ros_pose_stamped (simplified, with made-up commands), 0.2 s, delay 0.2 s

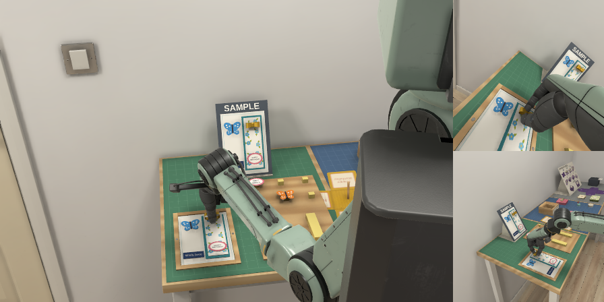R 574 393 32, 0 0 -100, 97 23 0, 0, tips 19 44 149, 22 69 150, 8 53 81, -13 50 71. Camera -413 145 891, 82 17 -55, 19 -98 -2
pose: {position: {x: 0.5742, y: 0.3926, z: 0.0318}, orientation: {x: 0.622, y: 0.783, z: 0.001, w: 0.001}}
gripper: {position: 0.0000}
thumb: {thumb_x: 0.0195, thumb_y: 0.0439, thumb_z: 0.1487}
index: {index_x: 0.0219, index_y: 0.0694, index_z: 0.1498}
middle: {middle_x: 0.0084, middle_y: 0.0534, middle_z: 0.0806}
ring: {ring_x: -0.0134, ring_y: 0.0498, ring_z: 0.0711}

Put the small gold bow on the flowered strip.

pose: {position: {x: 0.5740, y: 0.3928, z: 0.0283}, orientation: {x: 0.622, y: 0.783, z: 0.002, w: 0.000}}
thumb: {thumb_x: 0.0195, thumb_y: 0.0459, thumb_z: 0.1477}
index: {index_x: 0.0219, index_y: 0.0674, index_z: 0.1488}
middle: {middle_x: 0.0084, middle_y: 0.0534, middle_z: 0.0804}
ring: {ring_x: -0.0134, ring_y: 0.0498, ring_z: 0.0710}
